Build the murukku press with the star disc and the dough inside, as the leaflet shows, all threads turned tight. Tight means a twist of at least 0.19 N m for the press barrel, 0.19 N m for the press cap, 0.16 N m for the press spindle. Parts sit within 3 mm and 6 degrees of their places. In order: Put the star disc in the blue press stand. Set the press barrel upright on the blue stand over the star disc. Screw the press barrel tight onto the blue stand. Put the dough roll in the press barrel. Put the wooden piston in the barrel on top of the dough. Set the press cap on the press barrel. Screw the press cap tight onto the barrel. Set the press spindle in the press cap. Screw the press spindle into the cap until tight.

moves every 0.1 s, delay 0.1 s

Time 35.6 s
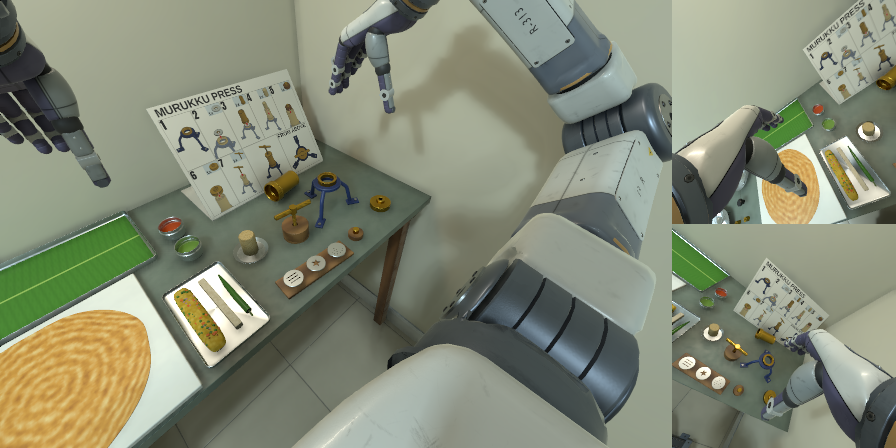C544 R508543371500600500428500569096t515488623i521606624m504606625r487607622l472604602e591543336 L426542322500600500572500431096t515512623i521394624m504394625r487393622l472396602e397512237 E454544

hold
R500498500 L500498500
R500494500e500493500 L500493500e500493500
R500487500e500487500 L500487500e500486500
R500480500e500481500 L500480500e500480500
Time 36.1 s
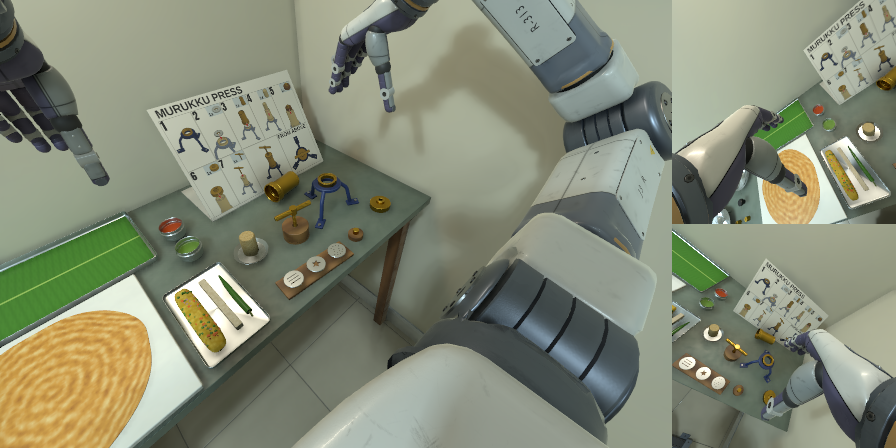C544 R509543371500600500428500569096t515488623i521606624m504606625r487607622l472604602e591543336 L426542322500600500572500431096t515512623i521394624m504394625r487393622l472396602e397513237 E454544

R500475499e500475500 L500475499e501478500
R500474500e500473499 L501474500e501477500
R500474500e500474499 L500475500e501477500
R500479500e500479500 L500479500e500479500
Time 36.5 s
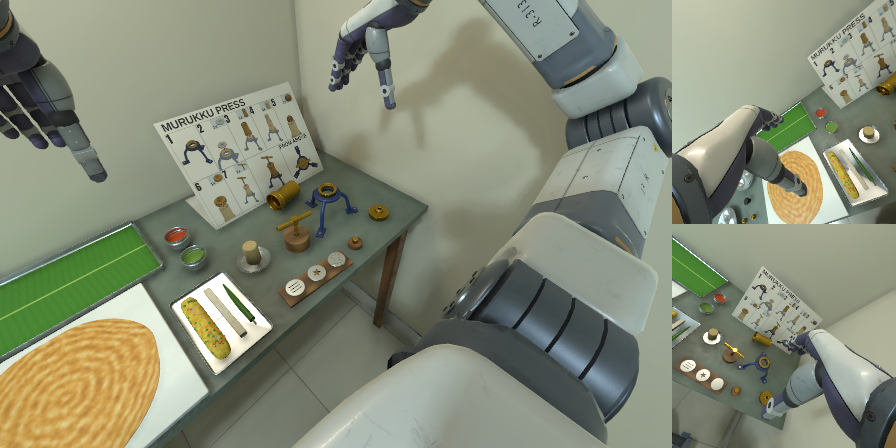C544 R509541371500600500428500569096t515488623i521606624m504606625r487607622l472604602e591542336 L426540322500600500572500431096t515512623i521394624m504394625r487393622l472396602e397513238 E454544

R500480500e500480500 L500480500e500479500
R500480500e500479500 L500480500e500479500
R500479500e500478500 L500479500e500479500
R500478500e500479500 L500478500e500479500
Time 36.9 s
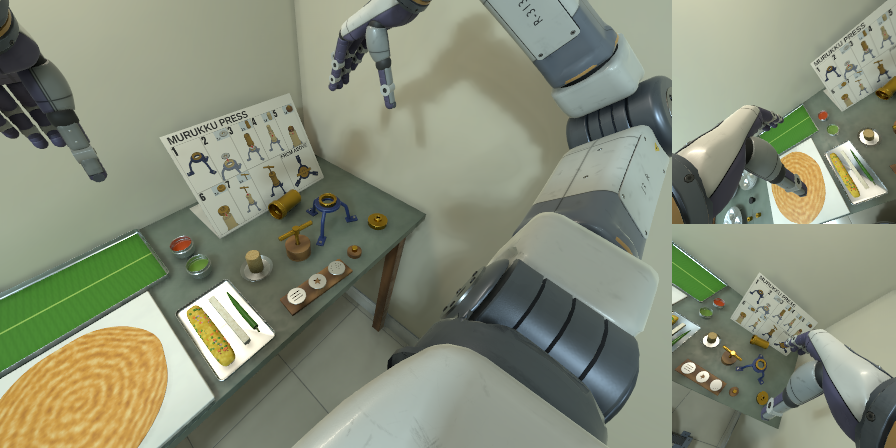C544 R508541371500600500428500569096t515488623i521606624m504606625r487607622l472604602e591542336 L426540322500600500572500431096t515512623i521394624m504394625r487393622l472396602e397512237 E454544

R500479500e500479500 L500479500e500479500
R500480500e500480500 L500480500e500479500
R500480500e500480500 L500480500e500480500
R500481500e500481501 L500481500e500481500
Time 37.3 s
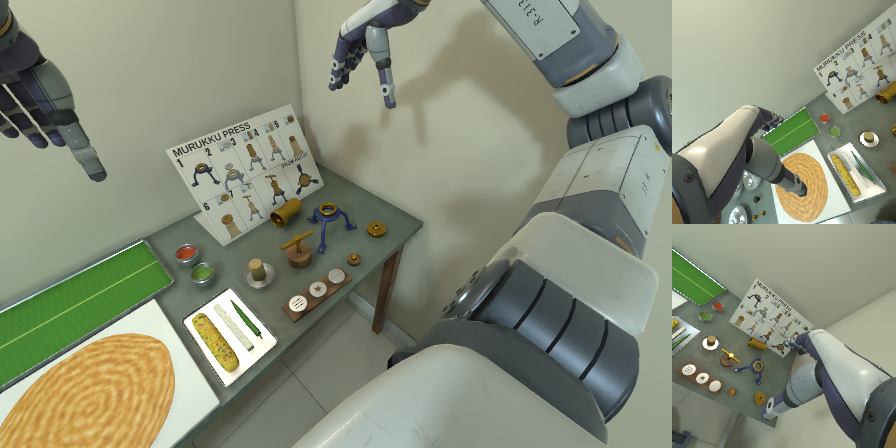C544 R508541371500600500428500569096t515488623i521606624m504606625r487607622l472604602e591542336 L426540322500600500572500431096t515512623i521394624m504394625r487393622l472396602e397512237 E454544

R500481500e500481500 L500481500e500481500
R500483500e500483501 L500483500e499481500
R500486500e500487502 L500486500e498482500
R500493500 L500493500e498489500
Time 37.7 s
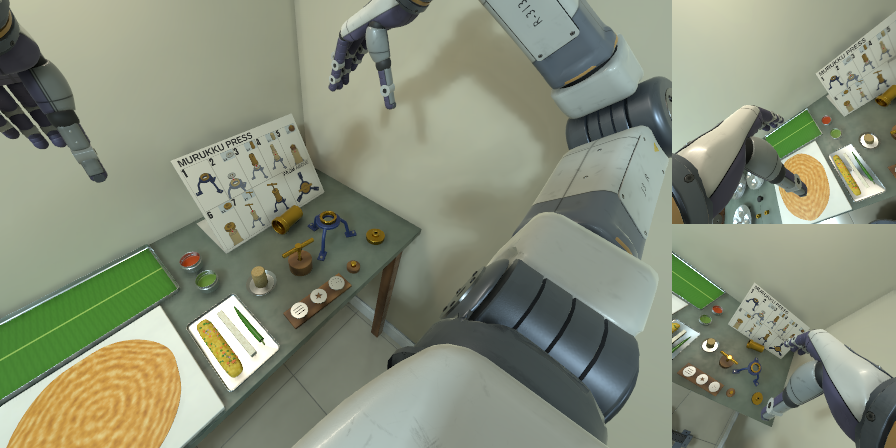C544 R508542371500600500428500569096t515488623i521606624m504606625r487607622l472604602e591542336 L426541322500600500572500431096t515512623i521394624m504394625r487393622l472396602e397513237 E454544

hold
hold
R500499501
hold
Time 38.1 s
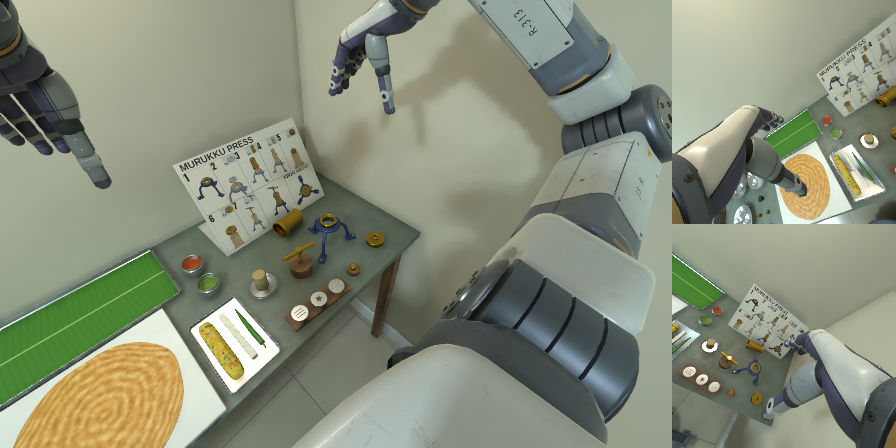C544 R508543371500600500428500569096t515488623i521606624m504606625r487607622l472604602e591543336 L426542322500600500572500431096t515512623i521394624m504394625r487393622l472396602e397512237 E454544

L500499500
R499500498 L500500499
R498500494500501500500 L499503497500499500500
R496499486500503500500 L498509492500497500500
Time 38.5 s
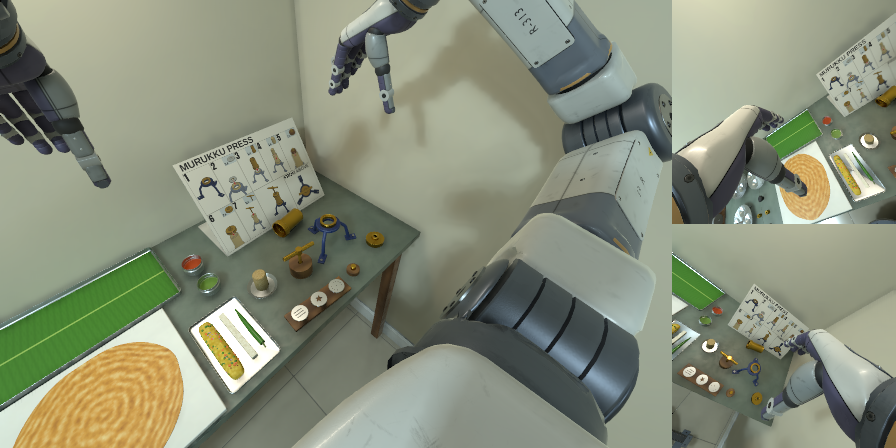C544 R508543370500600500428500569096t515488623i521606624m504606625r487607622l472604602e591543336 L426542321500600500572500431096t515512623i521394624m504394625r487393622l472396602e397512237 E454544

R493499475500506500500 L496516485500495500500
R490499464500509500500 L494523478500493500500
R487498455500511500500 L493530472500491500500
R485498450500511500500 L492535469500490500500
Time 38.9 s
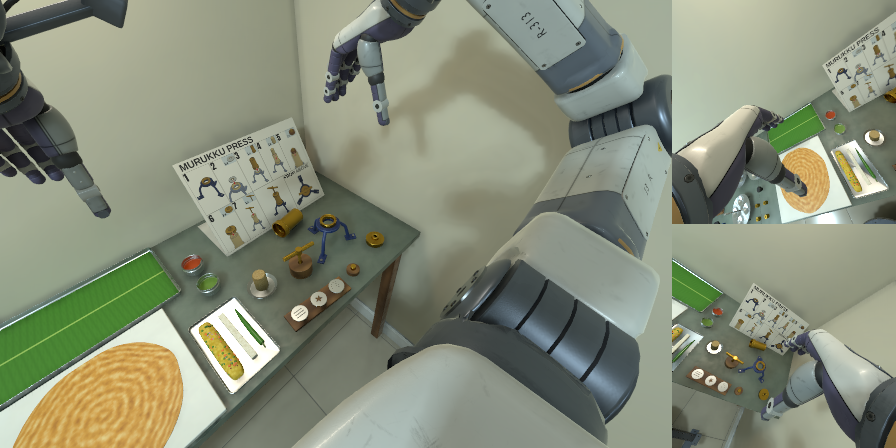C544 R505543359500600500435500576096t515488623i521606624m504606625r487607622l472604602e591540335 L424550315500600500578500437096t515512623i521394624m504394625r487393622l472396602e393514234 E454544

R484499448500512500500 L492537467500490500500
R485499448500512500500 L492536467499490500500e487506482
R485499448499512500500 L492537467499489500500e491497480
R485498448499512501500 L492537467500489500500e492500482
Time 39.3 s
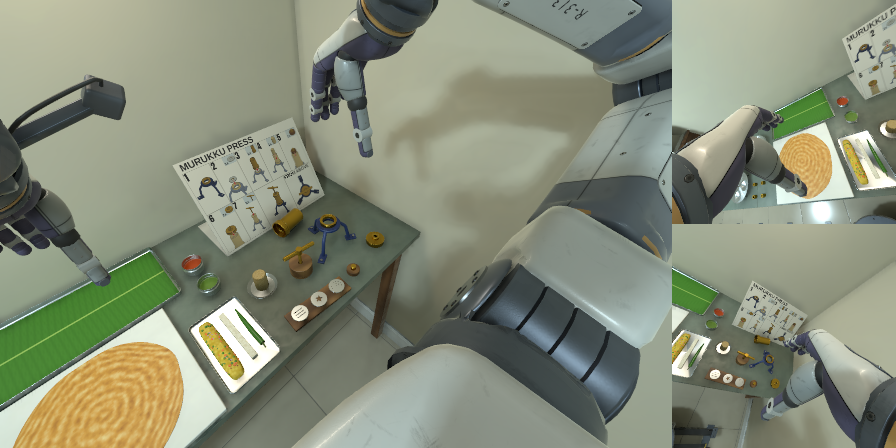C544 R499543338500600501449499586096t515488623i521606624m504606625r487607622l472604602e591523329 L421565301500600500586500449096t515512623i521394624m504394625r487393622l472396602e387519228 E454544

R485499448499512501500 L492536467500489500500e489508485
R485499450499512500500 L492536467499489500500e488514488
R485499455499511500500 L492537468499490500500e490511488
R488499463499509500500 L492536469500490500500e495502488
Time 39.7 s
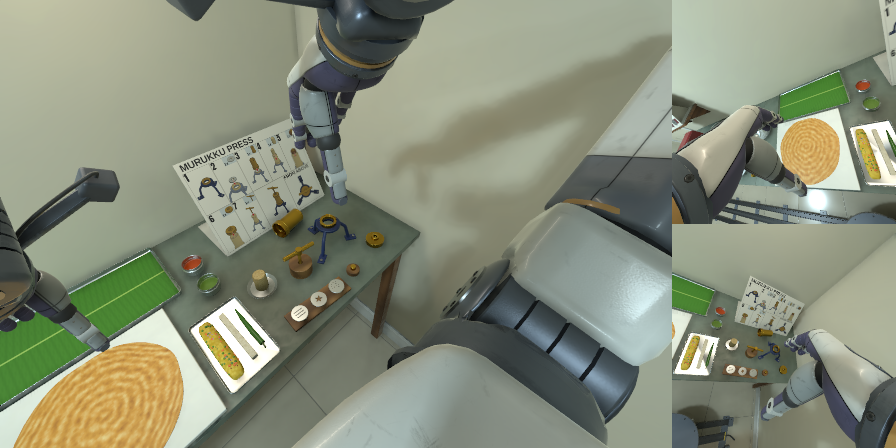C544 R493542317500600501465500594096t515488623i521606624m504606625r487607622l472604602e584499317 L418581287500600500593500463096t515512623i521394624m504394625r487393622l472396602e382522221 E454544

R492498474499506501500 L493530473500491500500e496501489
R496499485499503501500 L496523479499493500500e495505493
L498517486499495500500
L498510493500497500500
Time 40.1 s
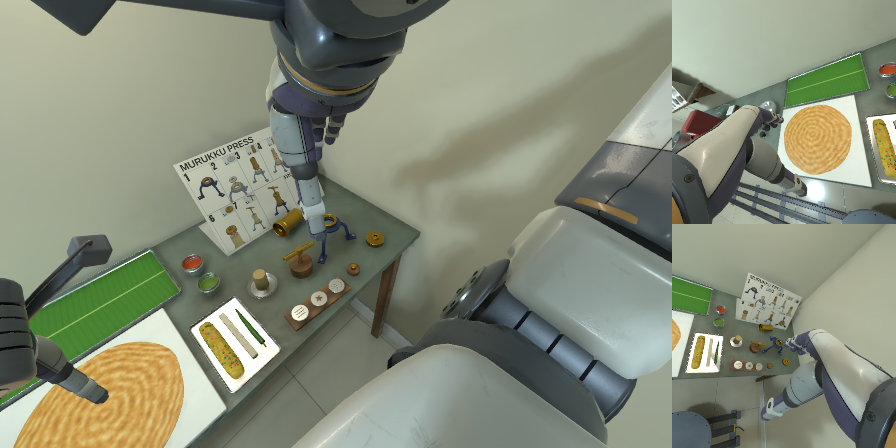C544 R490542307500600500472500596096t515488623i521606624m504606625r487607622l472604602e578488307 L415593277500600500597500474096t515512623i521394624m504394625r487393622l472396602e380524217 E454544

R500500501 L499505497
hold
R500499499
hold
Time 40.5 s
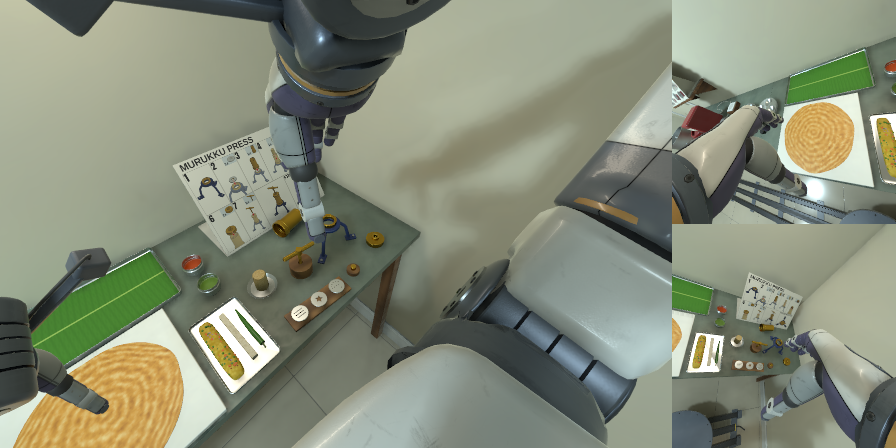C544 R490542307500600500472500596096t515488623i521606624m504606625r487607622l472604602e578487307 L415594275500600500597500476096t515512623i521394624m504394625r487393622l472396602e379525216 E454544

hold
B500499497
B500497490
B500493481
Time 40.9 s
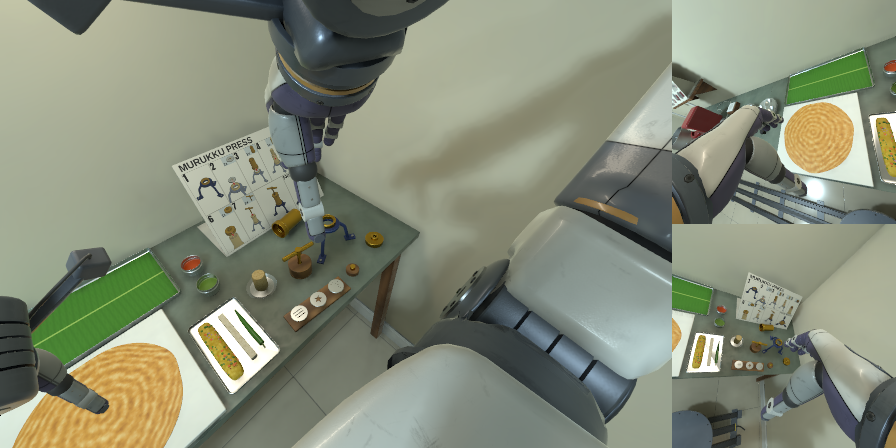C544 R490542307500600500472500596096t515488623i521606624m504606625r487607622l472604602e577487307 L415594275500600500597500476096t515512623i521394624m504394625r487393622l472396602e379525216 E454544

B500490471
B500487462
B501484454
B502481447
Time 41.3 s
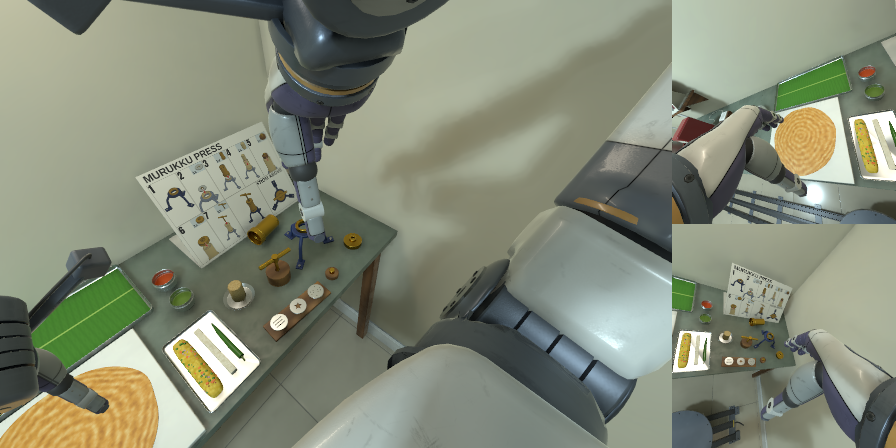C544 R490542307500600500472500596096t515488623i521606624m504606625r487607622l472604602e576487307 L415594275500600500597500476096t515512623i521394624m504394625r487393622l472396602e379525213 E454544

B502478440
B504476433
B506474428
B507472426
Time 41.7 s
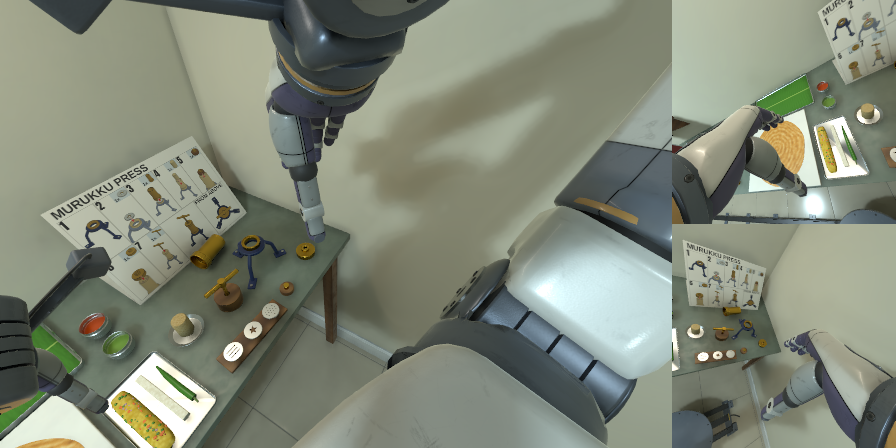C544 R490542307500600500472500596096t515488623i521606624m504606625r487607622l472604602e575488308 L415594275500600500597500476096t515512623i521394624m504394625r487393622l472396602e379525212 E454544

B509471423
B511471419
B513472418
B515473418
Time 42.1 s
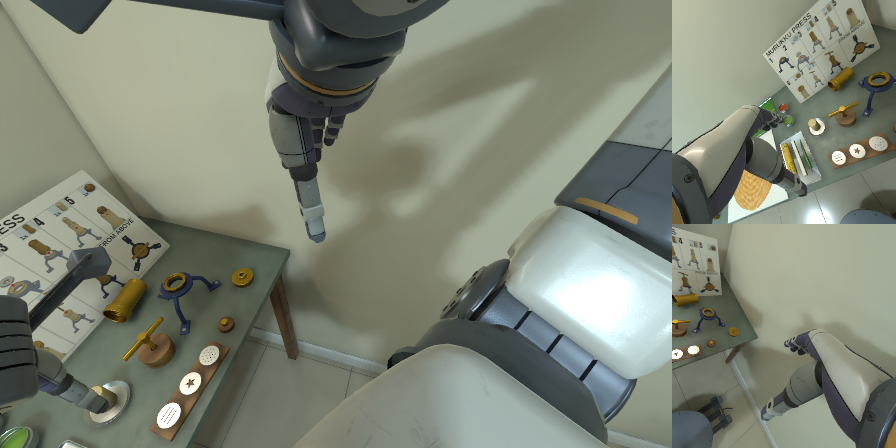C544 R490542307499600500472500596096t515488623i521606624m504606625r487607622l472604602e574488307 L415594275500600500597500476096t515512623i521394624m504394625r487393622l472396602e379525210 E454544

B516474420
B517476423
B517479427
B517481430
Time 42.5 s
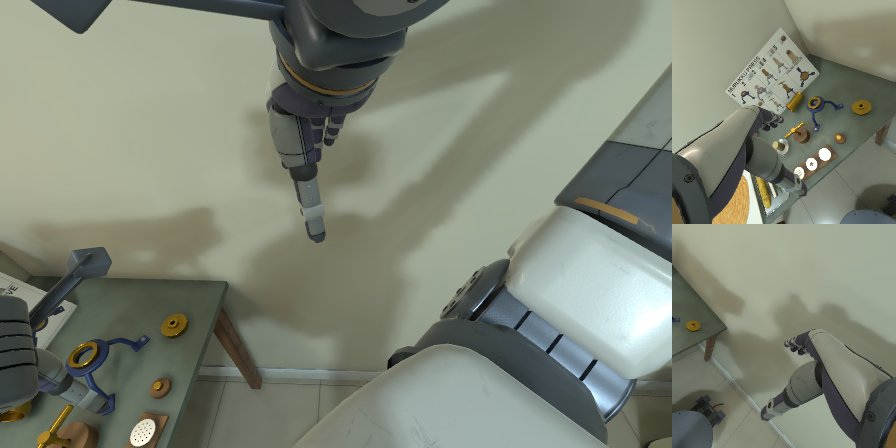C544 R490542307499600499472500596096t515488623i521606624m504606625r487607622l472604602e575488307 L415594275500600500597500476096t515512623i521394624m504394625r487393622l472396602e379525211 E454544

B517484436
B516486441
B514488447
B512491456
